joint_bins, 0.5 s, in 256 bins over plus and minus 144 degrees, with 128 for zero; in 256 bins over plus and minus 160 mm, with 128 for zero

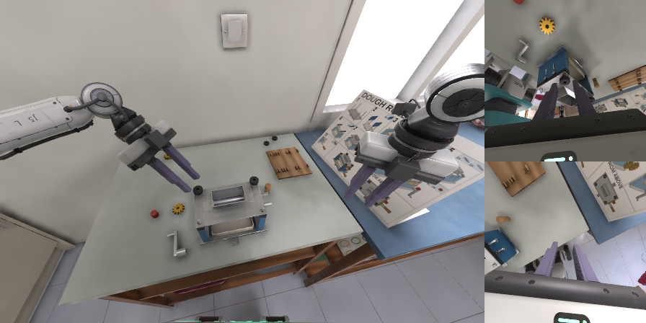R joints 99 69 -89 123 98 -96 81, 368 -292 176, 1 0 -100, -45 -89 0, 36. L joints 87 55 -88 99 -59 75 -68, 426 146 161, -18 -55 -82, 95 -32 0, 36. Torso joints 356. Base. Head 0 46. Camera 151 0 526, 70 0 -72, 0 -100 0

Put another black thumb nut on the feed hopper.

128 128 128 128 128 128 128 72 134 133 127 135 121 135 134 71 128 128 128 128 128 128
